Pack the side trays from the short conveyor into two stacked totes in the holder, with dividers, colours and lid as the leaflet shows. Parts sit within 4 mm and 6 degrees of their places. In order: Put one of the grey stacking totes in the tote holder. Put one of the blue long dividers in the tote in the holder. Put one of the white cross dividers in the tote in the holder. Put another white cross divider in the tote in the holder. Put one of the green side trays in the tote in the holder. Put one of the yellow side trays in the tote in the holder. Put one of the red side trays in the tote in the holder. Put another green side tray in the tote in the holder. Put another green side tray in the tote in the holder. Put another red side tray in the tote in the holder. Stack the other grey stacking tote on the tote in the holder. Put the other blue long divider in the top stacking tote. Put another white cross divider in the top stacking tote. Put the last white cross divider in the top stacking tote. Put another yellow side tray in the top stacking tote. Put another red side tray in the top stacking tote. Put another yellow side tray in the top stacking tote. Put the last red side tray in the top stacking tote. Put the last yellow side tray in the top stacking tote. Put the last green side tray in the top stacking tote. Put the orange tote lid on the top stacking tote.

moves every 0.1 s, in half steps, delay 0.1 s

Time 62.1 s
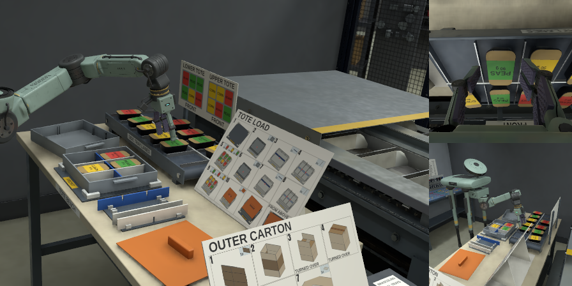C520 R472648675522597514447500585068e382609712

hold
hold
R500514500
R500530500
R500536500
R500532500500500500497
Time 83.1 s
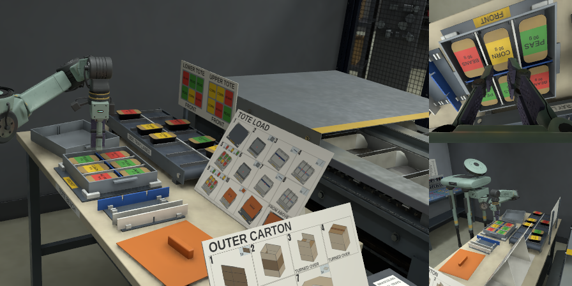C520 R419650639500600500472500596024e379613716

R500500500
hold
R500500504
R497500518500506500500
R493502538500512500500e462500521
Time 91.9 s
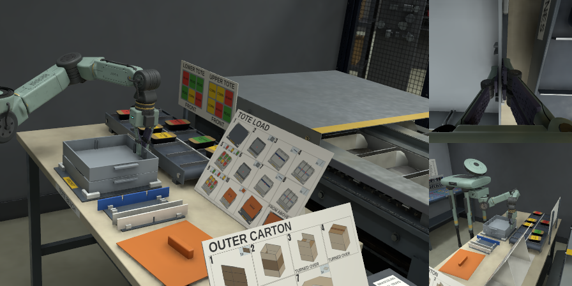C520 R451661661497600498583503555004e379609714

Re504514504
hold
hold
hold
R498500498
hold
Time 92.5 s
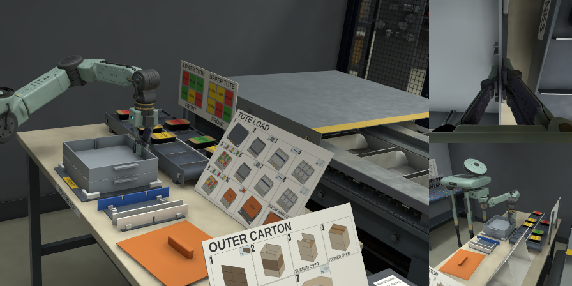C520 R451661660498600499583502555004e380610714

hold
R498500500
hold
hold
R500498500498500502500
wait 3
R500500500500500500512
hold
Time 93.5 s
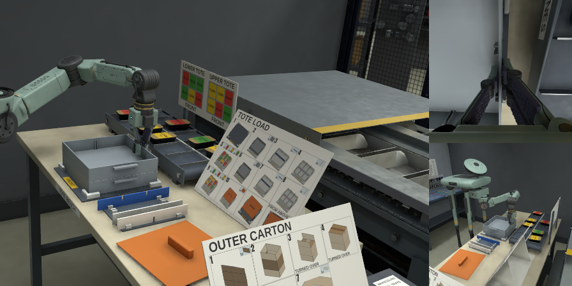C520 R451661660498600499583502555004e380611714

hold
hold
hold
R498486500
R498468498
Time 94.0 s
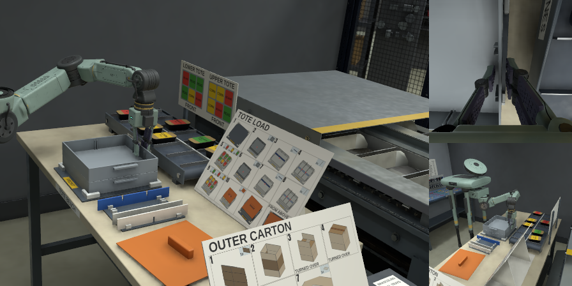C520 R450661660498600499583503555018e380611714

R500440494502496498500
R501418486502490498500e502454476
R503426460500470500500e515458467
R505450430500448500500e535476463
R507484410500434500500e547494462
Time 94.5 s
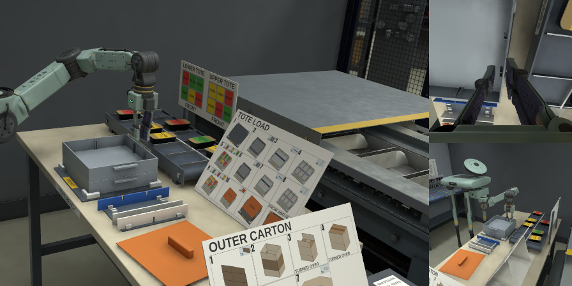C520 R451645654499600499574502567018e380603710

R508502404500430500500e551500460
R508512404500428500500e554506456
R507516406500428500500e554510454
R508518404500428500500e554510450
R507518406500430498500e552512448
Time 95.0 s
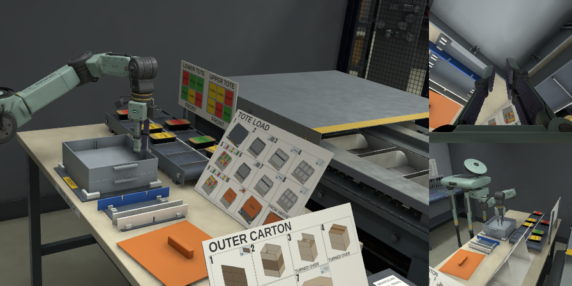C520 R452646630499600499520501598018e394603699

R507520406500430498500e547502443
R507524406500428500500e549512440
R507536412500432500500e547518441
R506552420500440500500
R504554444500456500500
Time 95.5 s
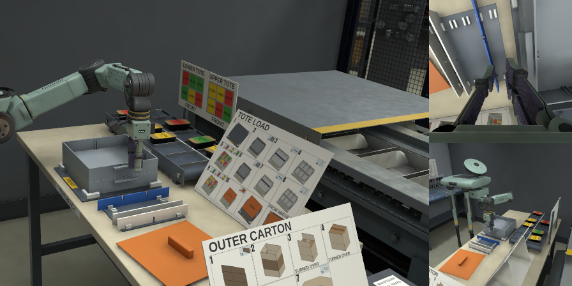C520 R454654606500600500459500591018e407606683

R502546470500476498500
R501530490
hold
hold
hold
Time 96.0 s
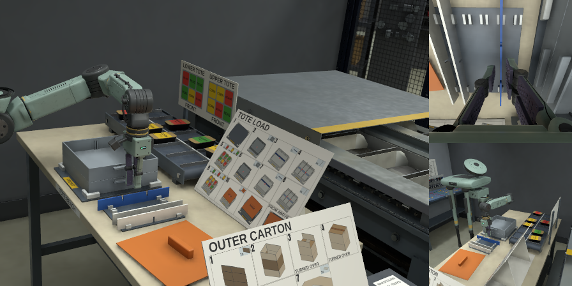C520 R454662600500600501445500584018e411609678

hold
hold
R500500502
R502500502
hold
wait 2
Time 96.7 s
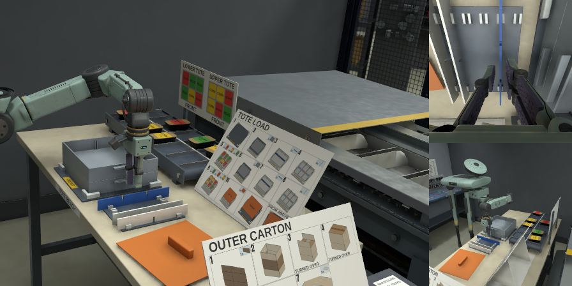C520 R455662600500600500445500584018e410609679

R500510500
R500524500
R500538500
R498544500e504514506
R500540500e504512504
R500530500500500500482e502510504
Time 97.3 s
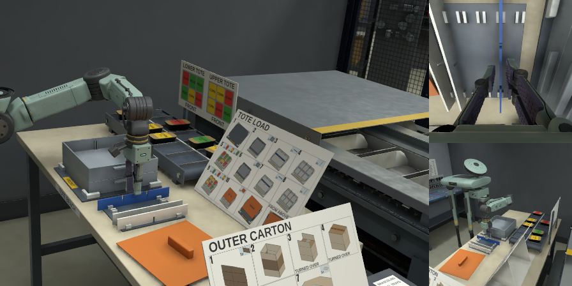C520 R454669600500600500445500584018e411612679

R500516500
hold
R500498500
hold
hold
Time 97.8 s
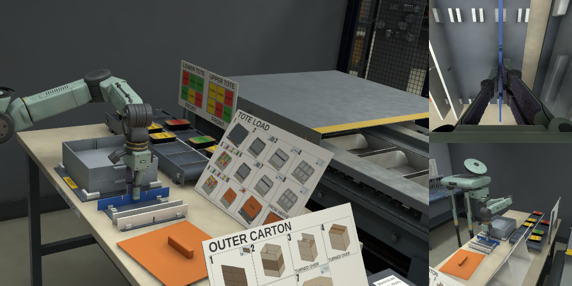C520 R455673600500600500445500584004e412613680

R500498500
R500482500
R500460502
R498430504500504500500
R493412510500510502500e484464499
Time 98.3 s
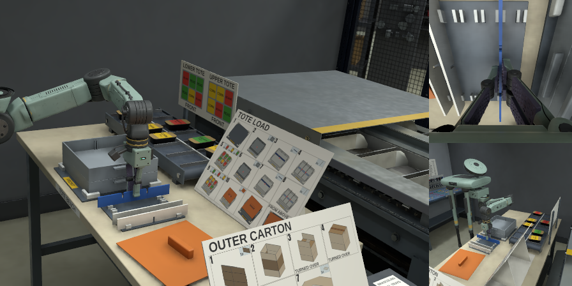C520 R455670600500600500445500584003e411612679

R484402523500524502500e477462510
R475408538500538502500e474470522
R468426554498554502500e471486540
R461448563500564504500e472502548
R457470567500568506500e474516552
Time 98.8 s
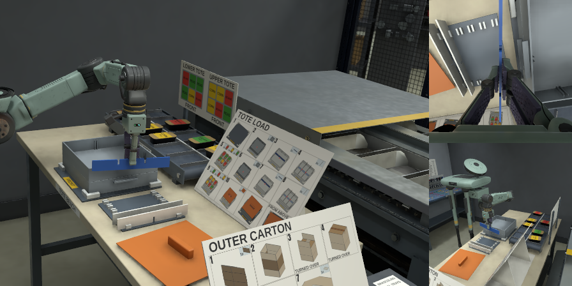C520 R450646608500600499470501595003e405604684

R454484569502570506500e474524554
R456496569502570504500e476532552
R456500569502572504500e464518553
R456504571502572506500e456508553
R456504569504570504500e448496550
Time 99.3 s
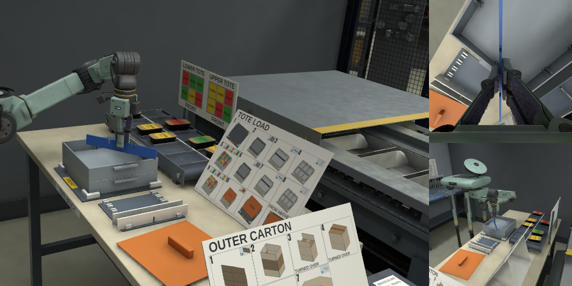C520 R439641624497600501526500597003e397609699

R456506569504570504500e442494550
R459506565504566504500e438486543
R468510552502552504500e451496534
R479512532502534502500
R491510515502518502500
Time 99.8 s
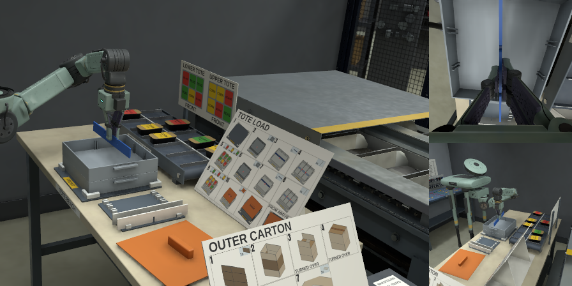C520 R428643642496600506579500562003e383608711

R496504506
hold
hold
R502506500
R502514500
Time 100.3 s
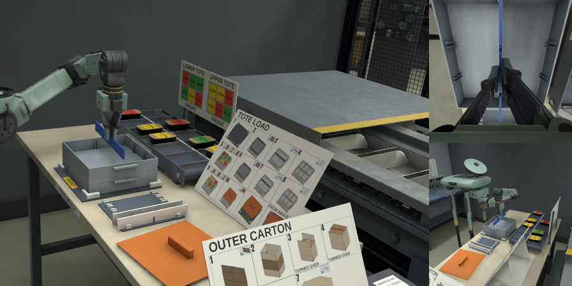C520 R427644644495600507584500555003e382610713

R500516500
R500516500
R502512496
R504512494
R502510494498500498500e496494500
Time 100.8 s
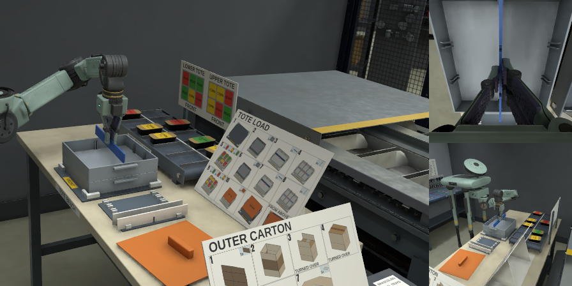C520 R427647645495600507583500555003e383612713

R500512498e486488505
R498512502494500496500e477490510
R498516502492500495500e475498514
R498518504492500495500e477508518
R498522504492500495500
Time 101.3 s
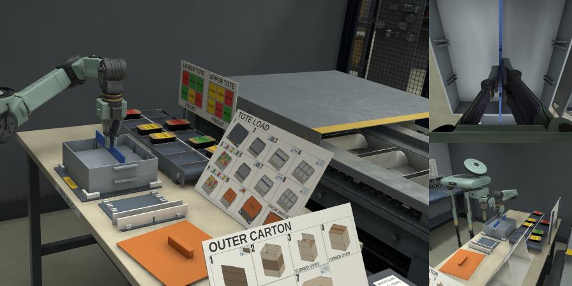C520 R427651644497600504583500555003e379610715

R498526504
R500528502
R502524500
R504520500
R504512500
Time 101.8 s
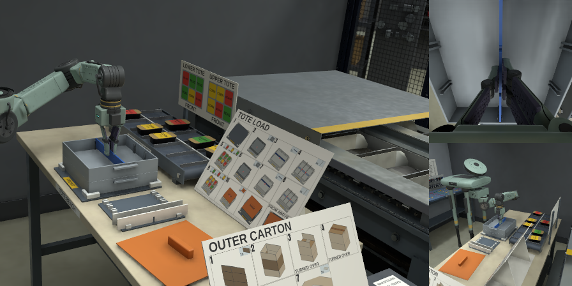C520 R427658645500600500583500555003e377615718

hold
hold
R500502502502500500512
hold
hold
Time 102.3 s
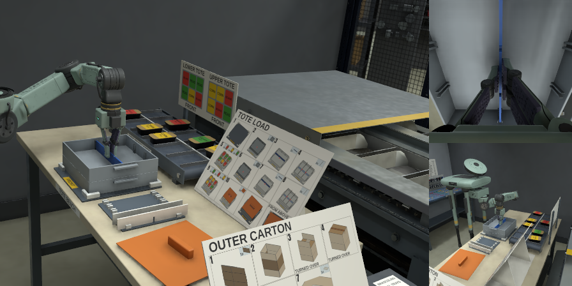C520 R427659644500600500584500555004e377616718

hold
R500496500
R500478500
R502458496500498500500e499476492
R511432487500490500500e508458479
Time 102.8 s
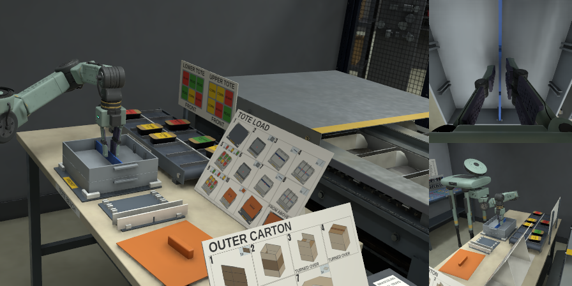C520 R427656645500600500583500555018e377615718

R522422474500478500500e519446465
R542442447500460500500e536440447
R560472426500444500500e555450432
R569502415500436500500e576484430
R571516413500434498500e580500428
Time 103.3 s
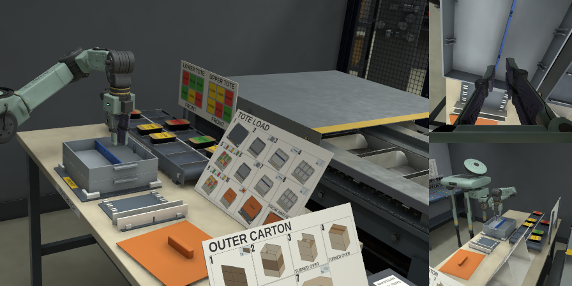C520 R437643632500600500561500579018e384602706

R571528413500434498500e582520428
R569532415500434498500e572518425
R569536415498434498500e564514421
R569534415498436498500e562526421
R569534417500436498500e559528416
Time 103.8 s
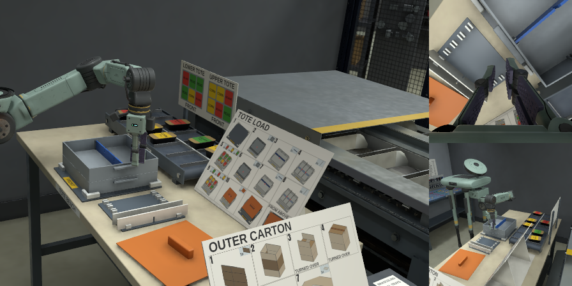C520 R455650610499600500507500600018e404604686

R569536417500436498500e549520412
R567536419500438498500e539514409
R564536421500440496500e535518406
R551536438500452496500e526518428
R531530460498470498500e513514457
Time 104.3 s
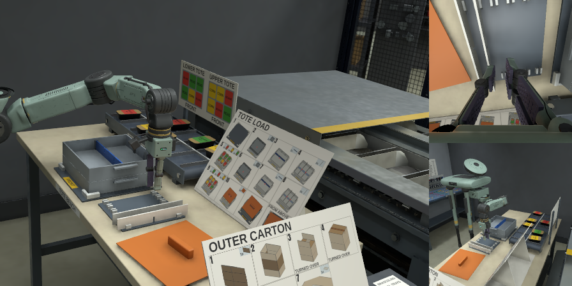C520 R472658589499600501454499589018e417610661

R515518483498484498500e505508482
R506508494
hold
hold
R500512500
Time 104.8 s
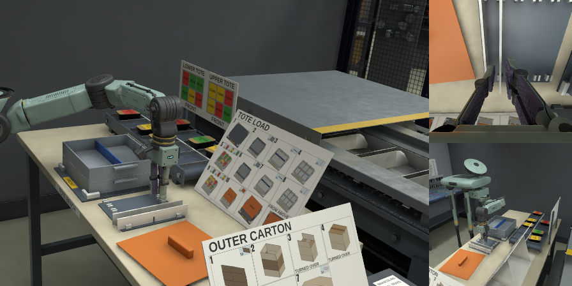C520 R474661585500600500445500583018e419612655

R500524500
R500538502
R500544502
R500540500
R500532498
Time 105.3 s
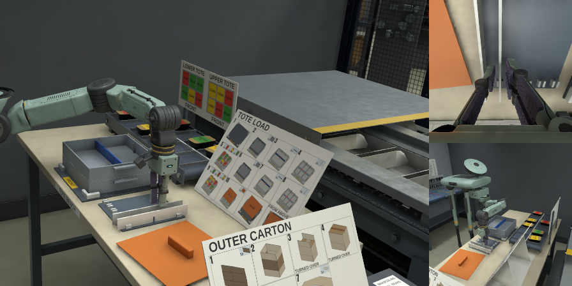C520 R474669585500600500445500584018e419615657

R500516500
hold
R500500500
R500500500500500500482
hold
hold
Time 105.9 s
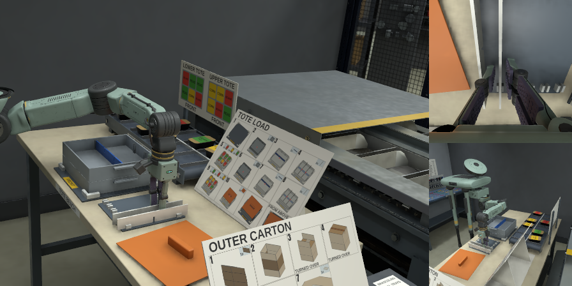C520 R474673585500600500445500584018e420617657

hold
hold
hold
R500498500
R500482500
